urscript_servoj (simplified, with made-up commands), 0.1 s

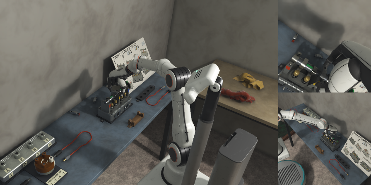R joints 25 19 96 21 43 -65, 680 -193 992, 0 -1 -100, 99 13 0, 34, tips 21 29 176, 20 105 178, 9 64 89, -15 61 79, -31 59 72. Torso joints 478. Base. Camera -359 993 2146, 47 -66 -59, -77 -64 9
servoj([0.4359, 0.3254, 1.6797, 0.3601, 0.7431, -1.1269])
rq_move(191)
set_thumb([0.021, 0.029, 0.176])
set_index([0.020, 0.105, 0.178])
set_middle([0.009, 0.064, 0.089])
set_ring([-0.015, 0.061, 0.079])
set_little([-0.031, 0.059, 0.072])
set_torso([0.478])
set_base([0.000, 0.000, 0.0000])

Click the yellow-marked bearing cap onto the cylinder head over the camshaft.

servoj([0.4351, 0.3249, 1.6794, 0.3589, 0.7422, -1.1239])
rq_move(189)
set_index([0.020, 0.106, 0.178])
set_little([-0.030, 0.059, 0.073])
set_base([0.000, 0.000, 0.0001])
